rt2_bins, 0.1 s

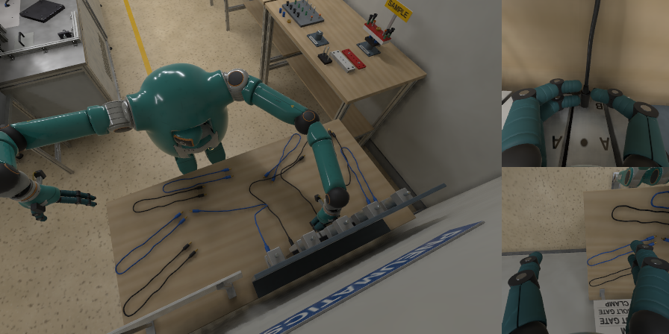R 315 -464 255, 0 0 -100, 0 100 0, 126, tips 0 -75 146, 12 74 147, -12 74 147. L 668 359 39, 16 1 -99, -1 100 0, 12, tips 0 16 130, 12 -13 130, -12 -14 130. Base. Camera 750 -23 974, -42 20 -88, 40 92 2

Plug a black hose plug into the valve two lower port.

0 128 128 128 128 128 128 0 128 128 128 128 128 128 128 128 128 122 132 135 128 128 133 209 128 128 128 128 128 128 128 128 128 128 128 128
